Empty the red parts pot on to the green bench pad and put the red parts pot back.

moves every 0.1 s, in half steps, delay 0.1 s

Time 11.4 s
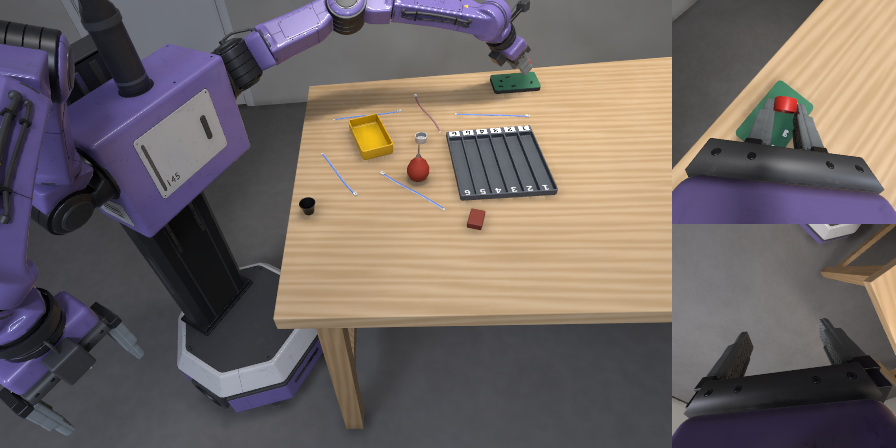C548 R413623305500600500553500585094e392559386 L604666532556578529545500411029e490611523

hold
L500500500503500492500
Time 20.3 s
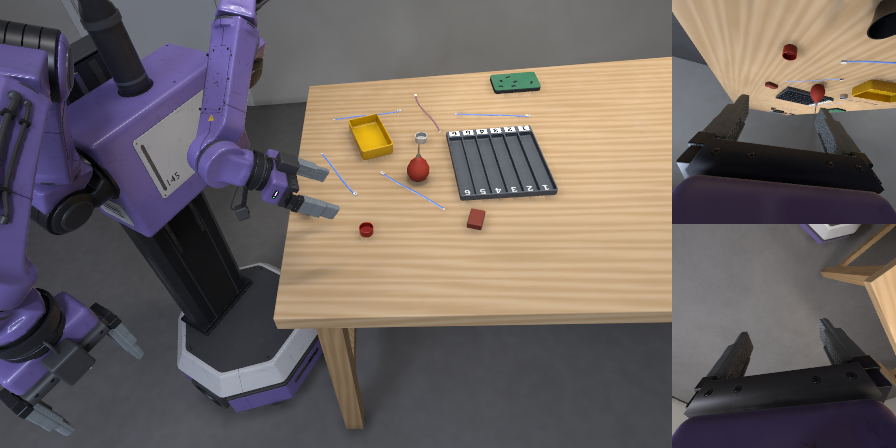C548 R413623305500600500553500585094e392559386 L478645403578560516480500598093e450564462

hold
hold
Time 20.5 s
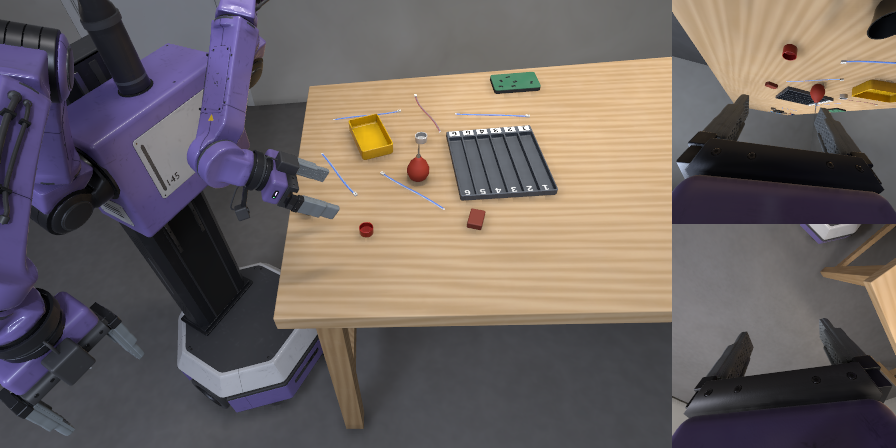C548 R413623305500600500553500585094e392559386 L478645403578560516480500598093e450564462

hold
hold
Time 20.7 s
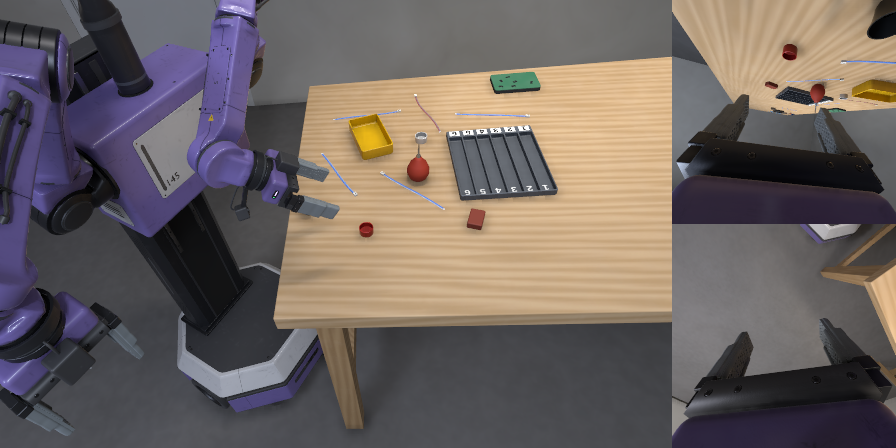C548 R413623305500600500553500585094e392559386 L478645403578560516480500598093e450564462

hold
hold
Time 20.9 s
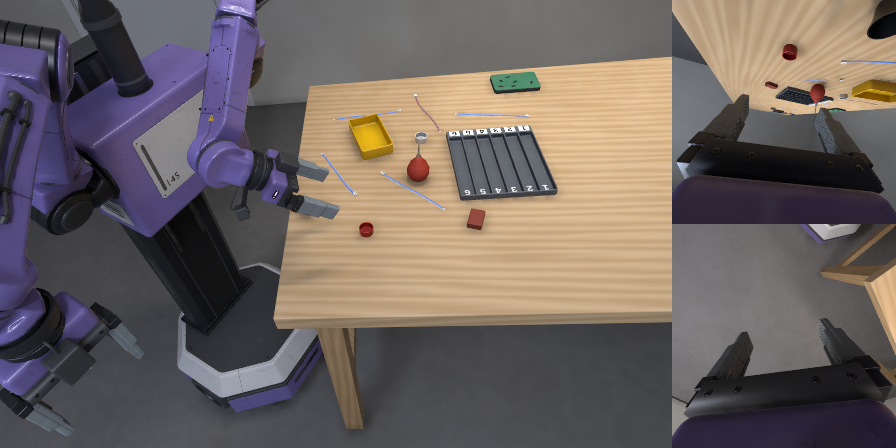C548 R413623305500600500553500585094e392559386 L478645403578560516480500598093e450564462

done
